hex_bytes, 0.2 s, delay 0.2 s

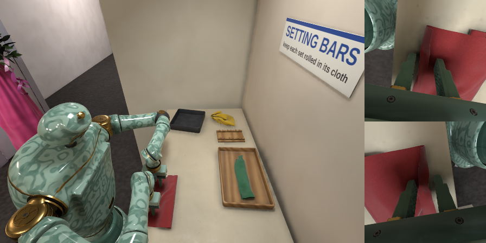R -187 769 424, -4 100 1, -99 -4 10, 28. L -171 767 565, -4 100 0, 100 4 -8, 30. Base. Camera 786, -3 57 82, 100 5 0

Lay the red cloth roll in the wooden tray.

804804803800800800BF5800800800800800800BAD800800800
